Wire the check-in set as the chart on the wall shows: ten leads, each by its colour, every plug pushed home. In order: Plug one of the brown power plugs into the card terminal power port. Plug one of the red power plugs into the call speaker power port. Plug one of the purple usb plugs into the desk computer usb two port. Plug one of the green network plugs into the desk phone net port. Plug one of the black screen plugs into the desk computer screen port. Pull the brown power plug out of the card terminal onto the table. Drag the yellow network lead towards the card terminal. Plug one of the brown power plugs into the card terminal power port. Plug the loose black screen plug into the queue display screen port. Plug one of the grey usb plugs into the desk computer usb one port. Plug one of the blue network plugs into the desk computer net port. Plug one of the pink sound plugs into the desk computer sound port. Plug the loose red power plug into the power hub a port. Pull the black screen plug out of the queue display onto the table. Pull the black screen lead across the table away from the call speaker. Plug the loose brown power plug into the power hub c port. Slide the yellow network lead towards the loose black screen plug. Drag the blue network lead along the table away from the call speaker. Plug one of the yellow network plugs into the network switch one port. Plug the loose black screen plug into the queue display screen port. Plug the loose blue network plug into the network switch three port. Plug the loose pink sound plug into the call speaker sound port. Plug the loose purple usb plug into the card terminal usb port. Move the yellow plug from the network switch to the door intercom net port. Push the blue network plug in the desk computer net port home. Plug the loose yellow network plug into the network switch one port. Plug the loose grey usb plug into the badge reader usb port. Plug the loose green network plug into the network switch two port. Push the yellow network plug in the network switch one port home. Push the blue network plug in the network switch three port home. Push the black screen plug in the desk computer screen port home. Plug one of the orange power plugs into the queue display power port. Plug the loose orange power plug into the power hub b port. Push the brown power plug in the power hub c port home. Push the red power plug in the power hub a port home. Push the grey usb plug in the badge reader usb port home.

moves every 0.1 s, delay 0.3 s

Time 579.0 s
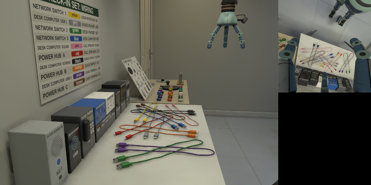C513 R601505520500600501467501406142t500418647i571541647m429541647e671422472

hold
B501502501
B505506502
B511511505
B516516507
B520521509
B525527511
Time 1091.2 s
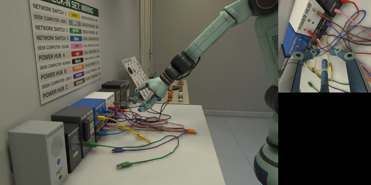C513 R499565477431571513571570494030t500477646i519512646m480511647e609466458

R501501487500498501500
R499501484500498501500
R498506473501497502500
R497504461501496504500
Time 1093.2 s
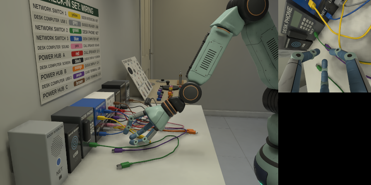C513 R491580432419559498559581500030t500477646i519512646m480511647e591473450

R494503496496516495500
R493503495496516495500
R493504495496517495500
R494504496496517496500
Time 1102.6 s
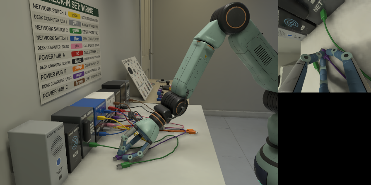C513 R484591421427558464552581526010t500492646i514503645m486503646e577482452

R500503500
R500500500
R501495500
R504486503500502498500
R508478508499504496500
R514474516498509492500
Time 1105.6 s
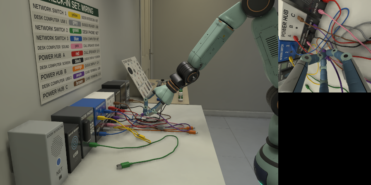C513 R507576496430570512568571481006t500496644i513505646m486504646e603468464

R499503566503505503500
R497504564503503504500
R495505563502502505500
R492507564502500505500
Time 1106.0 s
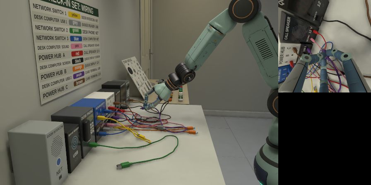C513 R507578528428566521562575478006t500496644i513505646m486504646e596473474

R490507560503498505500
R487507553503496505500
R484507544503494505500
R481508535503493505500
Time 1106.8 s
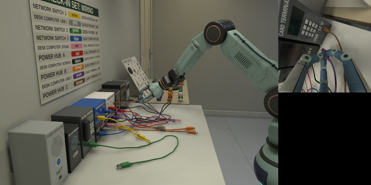C513 R498583570419556517555583488006t500496644i513505646m486504646e585495503

Rt500508495i484492491m519494490
hold
hold
hold
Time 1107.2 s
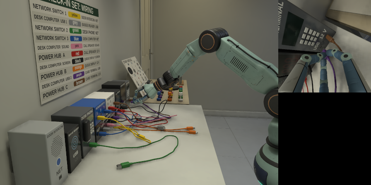C513 R492584574417554515554584491006t500496644i513505646m486504646e583499506

hold
hold
R499500501501500502500
R498499502501499503500
R497500502501499503500
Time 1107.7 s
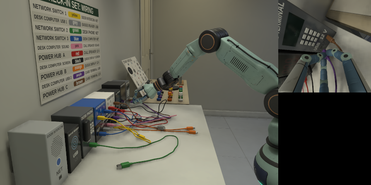C513 R492584574417554515553584491006t500497644i514505646m486505646e583499506

R496501501
R496502500501500501500
R496503499
R496503498
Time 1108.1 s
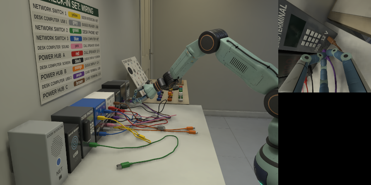C513 R490584574415551515550586493006t500497644i514505646m486505646e582501506

R497502499
R497501500
hold
R497500500
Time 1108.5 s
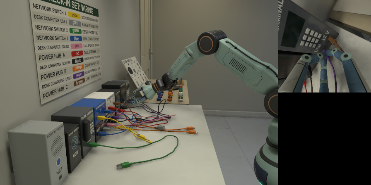C513 R489585574415550516550586493006t500497644i514505646m486505646e582502507

R497500501
hold
hold
Rt500506497i482493491
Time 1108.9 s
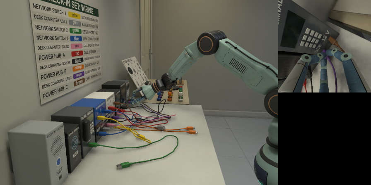C513 R488585574415550516550586493006t500497644i514505646m486505646e581502507

hold
R497500500
R496501500
R495501501
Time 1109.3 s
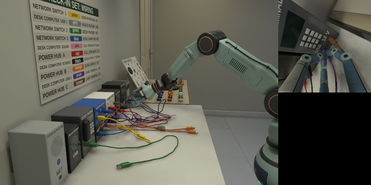C513 R488585574415550516550586493006t500497644i514505646m486505646e581502507

R494501501
R494501501t500507496i483492491m518493491
hold
R495501501
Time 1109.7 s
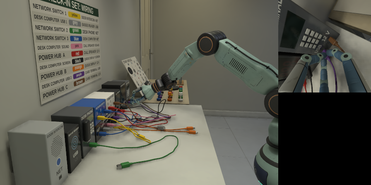C513 R488585574415550516550586493006t500498644i513506646m486505646e581502507

hold
hold
R494501501t500508495i480490488m521491487
R492501501t500512492i475487483m526487482
R492501501t500512492i474487482m527487481
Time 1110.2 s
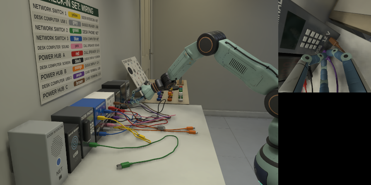C513 R487585574415550516550586493005t500499643i513506646m486505646e581503507

R491501501i473487482
R491501501
R492502501m528488482
Rt500510493
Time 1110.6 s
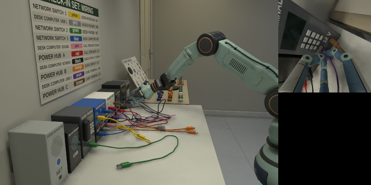C513 R486585574415551516550586493004t500501642i513506646m486505646e580503507

hold
R497502499
R500502499
hold
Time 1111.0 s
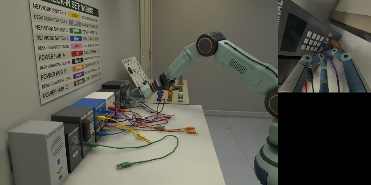C513 R486585575415551516550586493004t500501641i513506646m487505646e580503507

hold
R500500500
hold
hold
hold
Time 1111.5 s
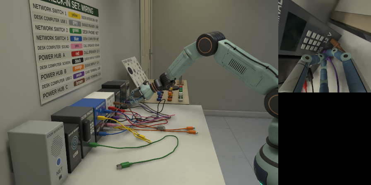C513 R486585574415550516550586493003t500500642i513505646m487504646e580503507

Rt500509495i476490485m524490485
R500501500t500504498i489496495m511496495
Rt500499500i501500500m499500500
R499502500t500498500i502501500m498501500
Rt500496500i504502500m497502500
Rt500482502i509507500m491507500
Rt500476503i510509500m491508500
R500500500t500482503i508509500m497505500
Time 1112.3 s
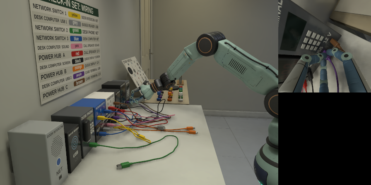C513 R486585574415550516550586493009t500497642i516506646m484505646e580503507

Rt500493502i506507501
Rt500495502i505506501
Rt500495503
Rt500494503
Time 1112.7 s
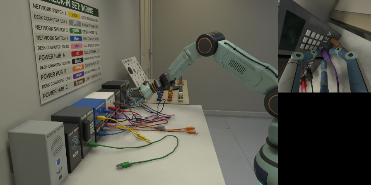C513 R486585574415550516550586493033t500479644i523513645m478512646e580503507

Rt500493503i503502501
hold
Rt500492503i502501501
R500500501t500491503i501501501
hold
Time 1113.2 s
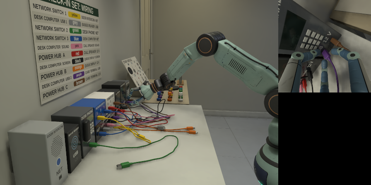C513 R486585574415550516550586493033t500479646i524515646m479512646e580503507

R502500500t500491503i499500501
R504499500t500491503i499499501
R507497499t500492503i498499501
R509495499
R512491498t500502499i499499500
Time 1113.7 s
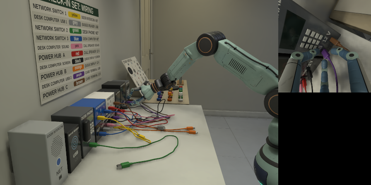C513 R487585574415550516550586493036t500474647i523514647m479512646e581502507

R514487497t500508498i497498499m502499500
R518483493499501499500t500510497i494496498m504498499
R523480487498503498500t500505499i498498499m502499500
R528477477496508495500
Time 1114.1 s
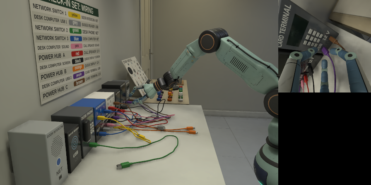C513 R492581573415550516550586493035t500473648i521513647m479512646e584498505

R530476467494514492500
R530475456494516491500
R529477449494516492500
R525479445495514493500
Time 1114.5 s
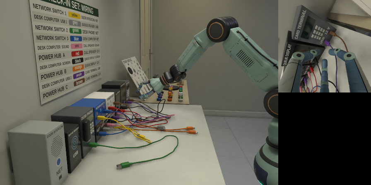C513 R504572564421556523553583482028t500478647i519511646m481511646e591483492

R520482443497512495500
R515485442497510496500
R512488444497508497500
R508493458498505498500
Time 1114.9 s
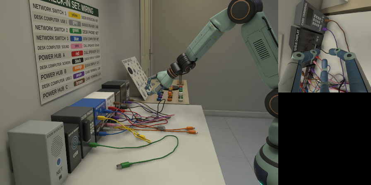C513 R516562538433565536554576464028t500478647i519511646m481511646e604468469

R504498473499503499500
R500500481
R500500483499501500500
R502500485499501500500
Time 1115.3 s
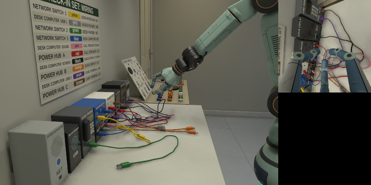C513 R519558523437567539553574458028t500478647i519511646m481511646e615464458

R501500491
hold
hold
R500501500500500500500
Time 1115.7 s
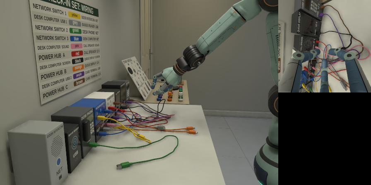C513 R520557517438568539553573457028t500478647i519511646m481511646e618463456

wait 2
R500502493499502499500
R499505484498505498500
R501505477498509497500
R503503474500513497500
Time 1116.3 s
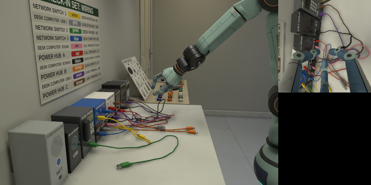C513 R520558517438568539553573456028t500478647i519511646m481511646e618463456

R502503463501513499500
R499505447502509500500
R496507437502505500500
R494510437502500501500
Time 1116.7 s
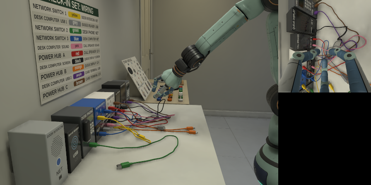C513 R520560504448571548547570447028t500478647i519511646m481511646e620463456

R492513436502498501500
R491515437503497502500
R489517442504497502500
R488518449504497502500
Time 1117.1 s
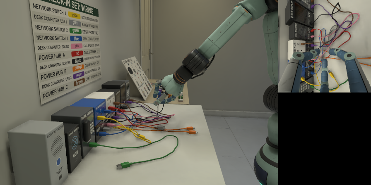C513 R518563480449568553544573447028t500478647i519511646m481511646e614464456

R487520458504499503500
R488522468505500503500
R488523480504501502500
R490521493
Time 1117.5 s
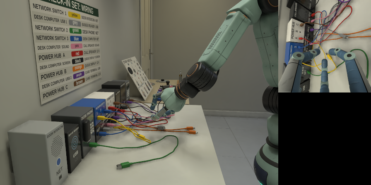C513 R513570456445563555543578454028t500478647i519511646m481511646e600469448

R494515499501500500500
hold
R500501500
hold
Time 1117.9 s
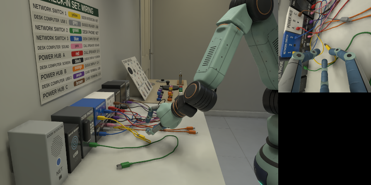C513 R509579449445559559540581457028t500478647i519511646m481511646e589475442

Rt500499500i501501500m499501500
R498501502496500497500
R496502504491501492500
R495503505489501490500
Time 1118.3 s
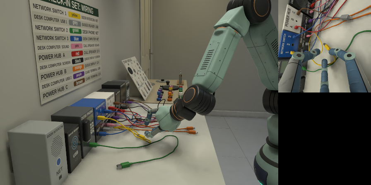C513 R508580449444559559540581457029t500478647i519511646m481511646e589475442

R494504504489500490500
R495504505489500489500
R494503505488501489500
R494503505488501490500
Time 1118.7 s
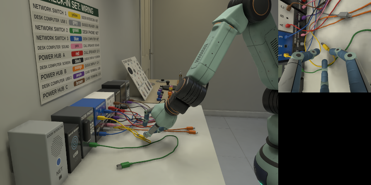C513 R507582450453573550549568446030t500477647i520511647m480511646e591474446

R494504505488501490500
R494504505488501490500
R494504505489500490500
R494504505489500489500
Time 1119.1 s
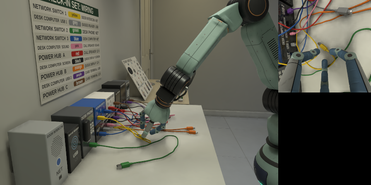C513 R505584452467587536558549435031t500477647i520511647m480512646e590474449

R494504505489501489500
R496506503492500493500
R499509501496500497500
R501508501
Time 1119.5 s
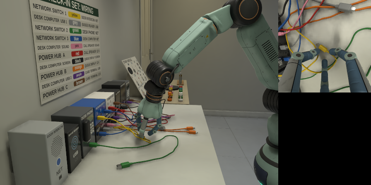C513 R502586454482596521563528428031t500477647i520511647m480512646e585477452

R501507500
R501504501
R503503502
R504503503
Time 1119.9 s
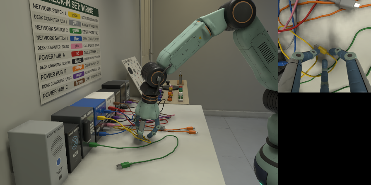C513 R502589454484597518564524427031t500477647i520511647m480512646e583478452

R506502504
R506502505
R505503505
R505504504
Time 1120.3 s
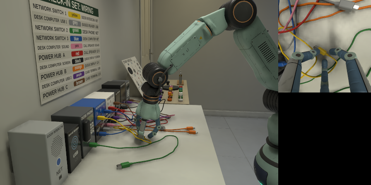C513 R504589456484597518564524427031t500477647i520511647m480512646e584478453

R505505503
R504505503
R502506502
hold
